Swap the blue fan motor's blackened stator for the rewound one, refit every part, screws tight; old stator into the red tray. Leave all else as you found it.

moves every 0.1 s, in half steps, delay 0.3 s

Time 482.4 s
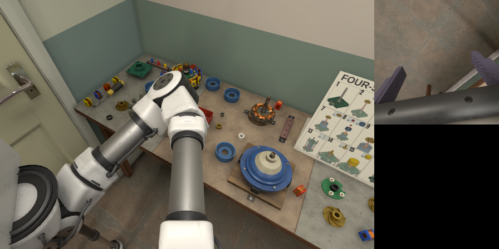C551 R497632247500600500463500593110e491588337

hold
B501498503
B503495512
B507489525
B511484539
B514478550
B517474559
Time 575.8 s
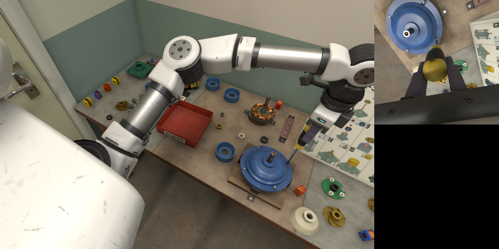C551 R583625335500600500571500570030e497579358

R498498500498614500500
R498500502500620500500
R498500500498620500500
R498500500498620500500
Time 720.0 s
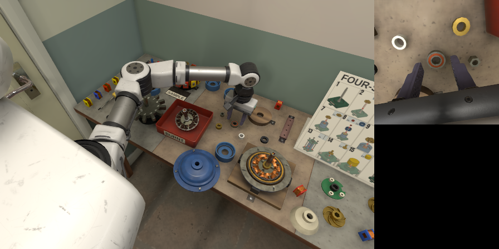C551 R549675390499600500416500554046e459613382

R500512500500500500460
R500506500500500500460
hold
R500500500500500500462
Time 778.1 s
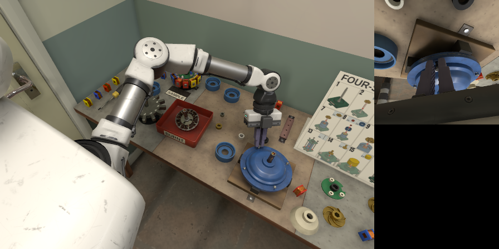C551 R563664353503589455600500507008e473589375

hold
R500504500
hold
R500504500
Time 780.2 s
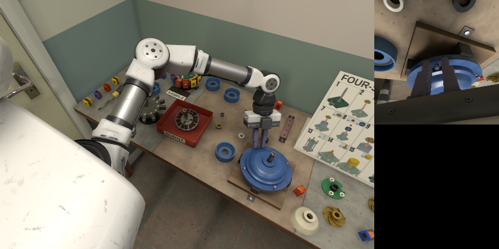C551 R563665353503589455600500507018e473590375

R498470506520500501500e492480495
R497442510538498503500e489462489
R495422518552496505526e491448481
R474418530554486508500e475448484
R447430545546474507500e452466497
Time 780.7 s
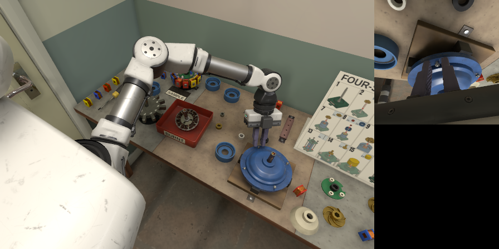C551 R562661354503593464600500508018e472586374

R424458555528462506500e427502517
R412482558512456503500e412540532
R408498560502454502500e406556534
R406502560500454502500e404538520
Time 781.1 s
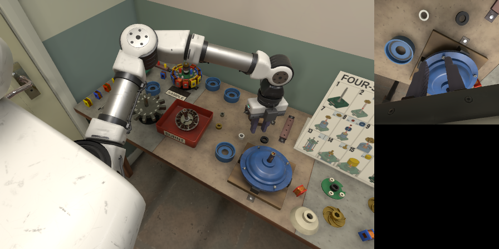C551 R555646361501600498598500521042e462579373

R406500558500454500500e406512504
R406500558500452500500
R406500558498452502500
R406502558498454502500
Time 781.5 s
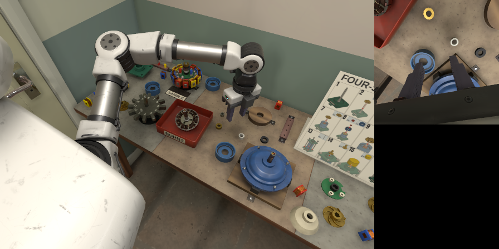C551 R536645374500600500586500552044e442586378

R406500558500454500500
R406500558500454500500
R406500558500454502500
R406500558500452502500
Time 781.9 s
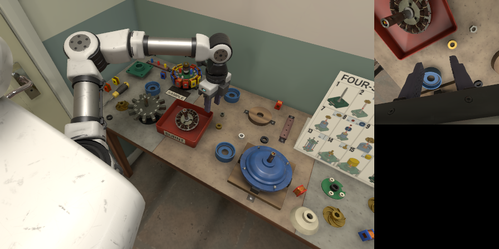C551 R516645386500600500563500577044e424585374

R406500558500452500500e436500470
R406500558500454500500e440504470
R406502558500454502500e450502473
R406500558500454502500
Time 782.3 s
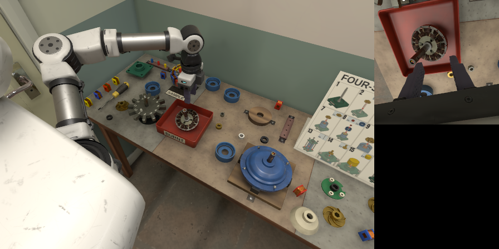C551 R497645398500600500534500594044e409584368

R406500558502454500500
R406500558502454500500
R406500558500452502500
R406500558500452502500
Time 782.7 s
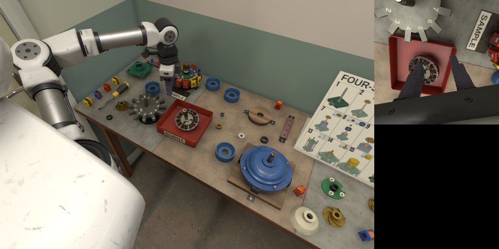C551 R478645411500600500501500600044e399584362

R406502558500454500500
R406502558500454500500
R406502558500454502500
R408500558500452502500e492514499
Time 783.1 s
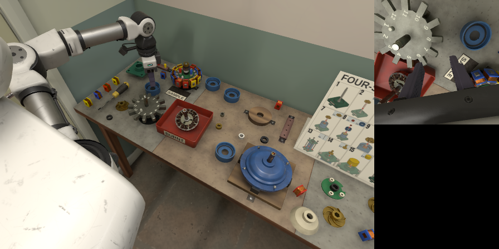C551 R458645423500600500467500594044e394584358

R408500558502452500500
R406504558502454500500
R410516554500456502500
R421534549500460502500
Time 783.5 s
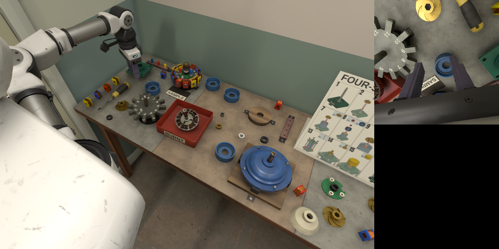C551 R436645437501600500434501575044e392586358

R448562533500474502500
R475578516502488502500e499530512
R494568506502496500500e497522508
R498544502
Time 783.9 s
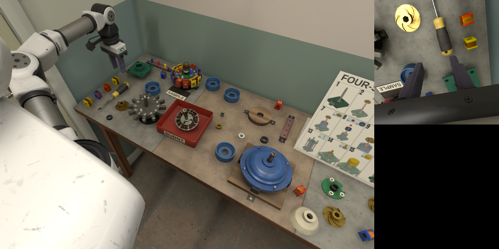C551 R421650447500600500417500555044e393592361

R500522498500500500500
hold
hold
hold
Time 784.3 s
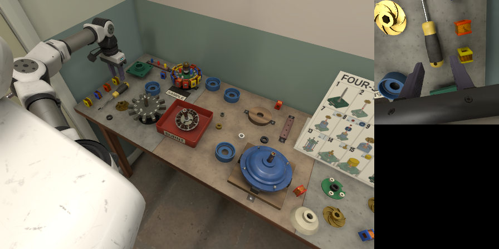C551 R419662448500600500415500552044e393595362

R504510504
R508524507500502500500
R512542507500504500500
R512552507500504500500
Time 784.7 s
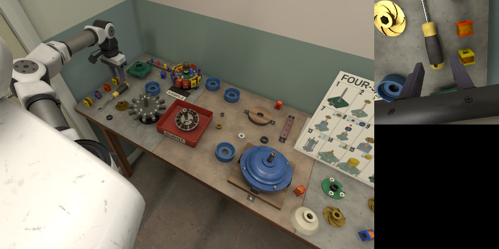C551 R420663448500600500415500553044e393596362

R510554507
R504550504
R500542500
R500530500500500500495
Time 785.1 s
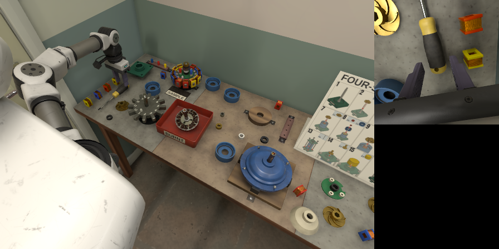C551 R422674450500600500416500554044e394601364

R500516500
R500508500
R500502500502500500495
hold
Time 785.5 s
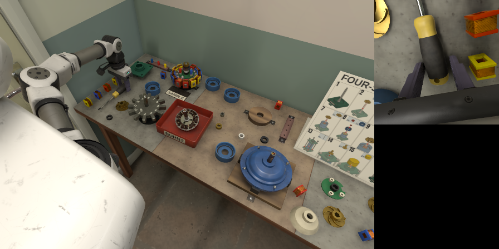C551 R422679450500600500416500554039e394604365

R500500500500500500495
hold
hold
hold
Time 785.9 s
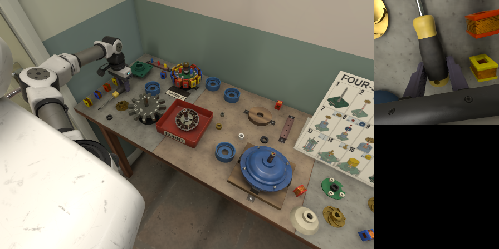C551 R422679450500600500416500554032e394604365

R500486500500500500495
R500466500
R500436500
R500414500
R500398498
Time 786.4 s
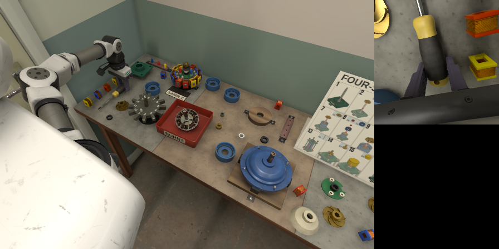C551 R422676450500600500416500554032e394603365

R504394494498504500500
R518400475498514500500
R535418452496526502500
R551446429496536502500
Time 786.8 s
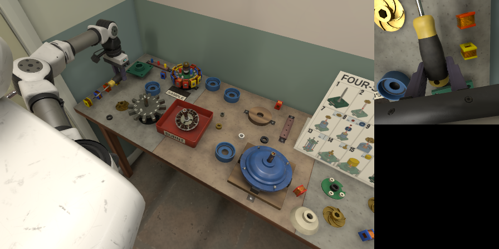C551 R423654449500600500417500556032e395593363

R562472418494544502500
R564488410492546501500e478480468
R566492410492548499500e480490475
R566494408492548499500e475510482
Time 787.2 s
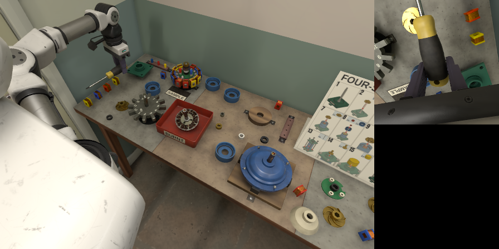C551 R432645436498600498432500573032e392583356

R566492408492548499500e481512489
R566492410492548499500e488506493
R568492410492548499500
R568492408490548497500
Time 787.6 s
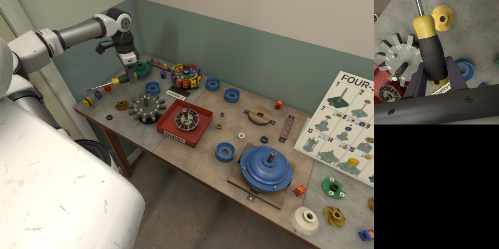C551 R445643417496600494461504592032e387583352

R568492410490548497500
R566490410490548497500
R566490408490548497500
R566492408490546497500e519504519
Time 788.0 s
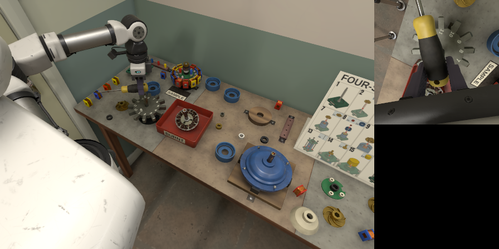C551 R460641395493599490499510600032e388582351

R566492410490546495500e524508526
R568492410490546495500e530506530
R568490410490548495500e540502535
R568490410490548495500e548502539
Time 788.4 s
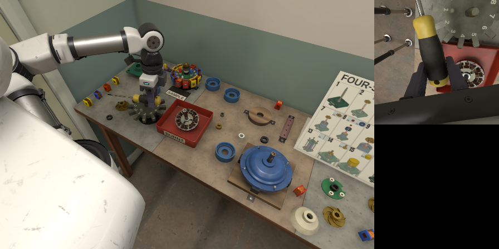C551 R472640378491599487528515595032e391582355

R566492410488546495500e553504542
R566492410488546493500e561504542
R566492410488546493500e569504543
R568490408488546493500e579502541
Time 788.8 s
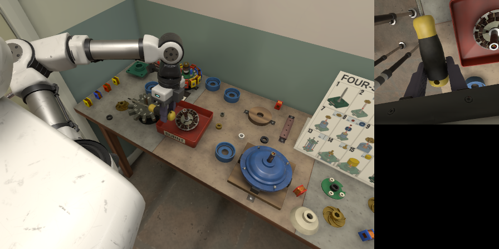C551 R485638359489598483559520579032e401582362

R568492408488546493500e590502540
R566492410488546493500e596504536
R566492410488544493500e600506535
R566492410489544491500e608506527
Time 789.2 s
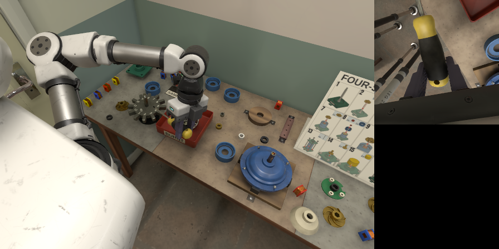C551 R501636338487597479584522549032e418582371

R566490408489546491500e615506520
R566492410487546491500e617508512
R566492410487544491500e620512504
R566492410487544489500
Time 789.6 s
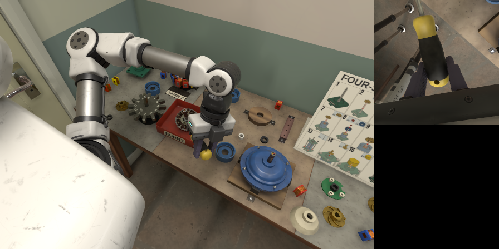C551 R514634319484596476597520517032e440583376

R566492408487544489500
R566492410487544489500
R566492410487544489500
R566492410487544489500e615522462
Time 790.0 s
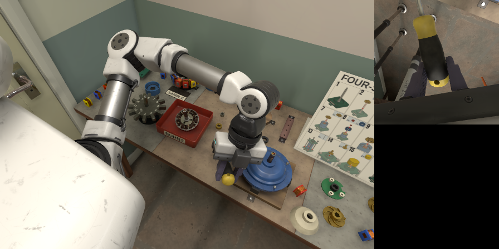C551 R526633302483595473598514488032e466585375

R564498412485542489500e609532459
R549528427474532498500
R530560446463522508500
R512580471461510515500
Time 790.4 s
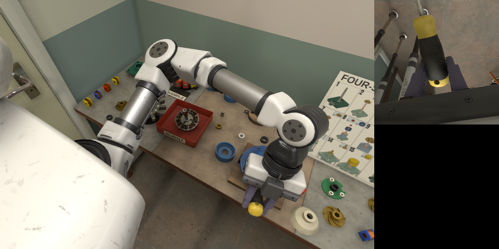C551 R540632281479592468588504453032e490590368

R501576486467502516500
R498556500479500513500
R502538506489500507500
R507526513
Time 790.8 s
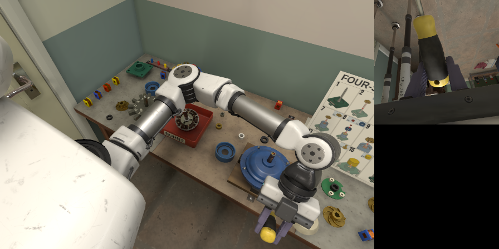C551 R543645275468580450585500447032e497609368

R511518517502500498500
R516496527513500493500
R520478535521500487500
R525468542529500482500
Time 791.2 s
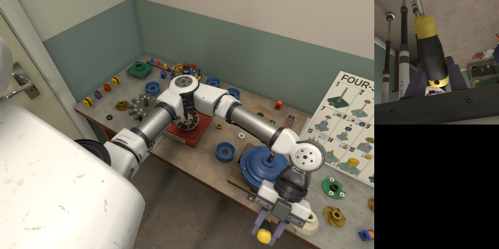C551 R544651277466577446584500446032e496615369

R527470546531500480500
R529474546531500482500
R531476550529500482500e495450492
R533478552529500480505e495456492
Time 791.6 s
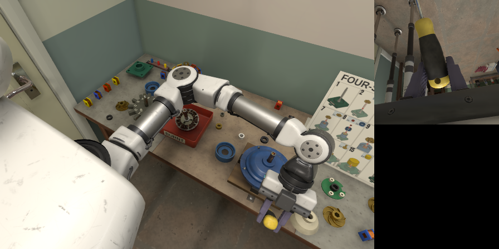C551 R550646287477590463585500447031e495603368

R532482554531500480500
R532488554531500480500
R531490550529500482500
R520494533521500487500
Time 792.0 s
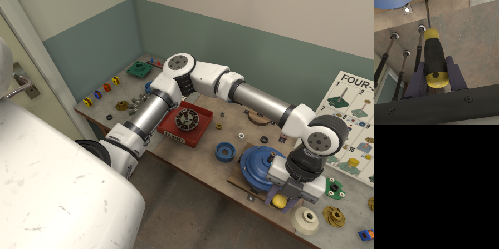C551 R555642296488597480584500446031e494594367

R509498515
hold
hold
R500500500502500498505
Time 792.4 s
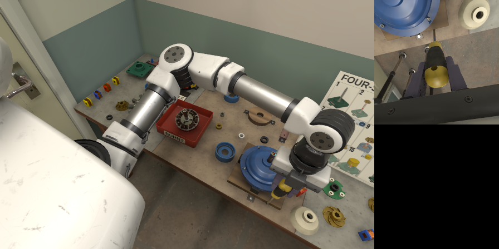C551 R560641302496600493584500446031e493588365

hold
hold
hold
R509500515508500495500
R518498527515500491500
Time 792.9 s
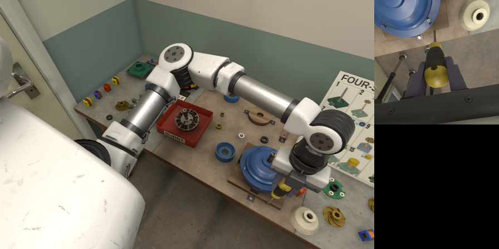C551 R560641302496600494584500446030e493588365

R517498523
R507500511
R502500504
hold
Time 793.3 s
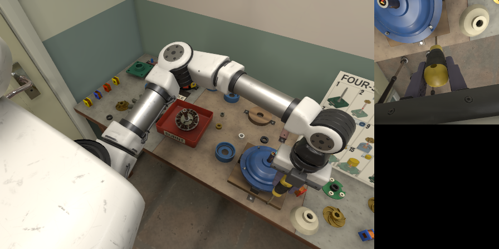C551 R562640306499600498584500446031e493586365

R500500502504500498490
hold
R500502502
hold
R502504502
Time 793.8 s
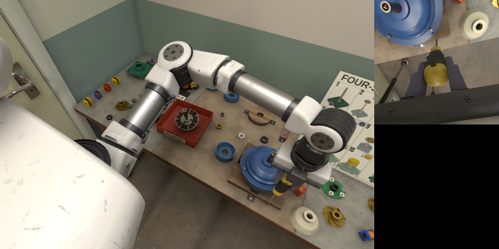C551 R562640306500600499584500446030e493586365

hold
R500506502
hold
hold
